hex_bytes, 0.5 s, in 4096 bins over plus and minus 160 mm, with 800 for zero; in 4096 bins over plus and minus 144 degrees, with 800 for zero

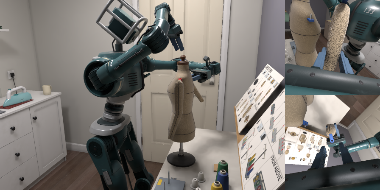R 187 88 1255, 42 88 21, -45 0 89, 36. L 244 261 1284, -84 20 -50, -50 2 86, 33. Base. Camera 1437, -1 26 97, 100 2 0

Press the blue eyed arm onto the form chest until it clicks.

8027FB9608037F8805ACB800800800800800800C8A800800800
